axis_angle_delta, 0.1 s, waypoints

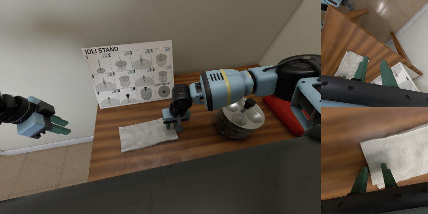R 426 -125 23, 1 9 -100, -2 100 9, 32. L 418 271 173, 12 -24 -96, 91 41 1, 29. Base. Camera 156 -14 563, 58 -12 -80, -20 -98 0

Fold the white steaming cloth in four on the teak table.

right position: 0.0 0.0 -0.5
left position: 0.0 -0.1 -0.1
base: 0.0 0.0 0.0
